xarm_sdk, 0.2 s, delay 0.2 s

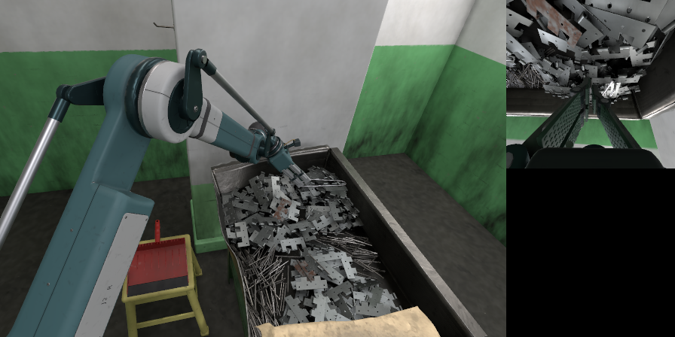R 1106 6 766, 39 -52 -76, 78 63 -3, 4. Camera 185 -266 1561, 68 38 -63, 52 -85 6
arm.set_servo_cartesian([1105.5, 5.9, 765.8, -177.7, 40.3, 130.2])
arm.set_gripper_position(21)

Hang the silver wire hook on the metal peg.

arm.set_servo_cartesian([1105.5, 5.9, 774.8, -177.8, 40.2, 130.2])
arm.set_gripper_position(0)
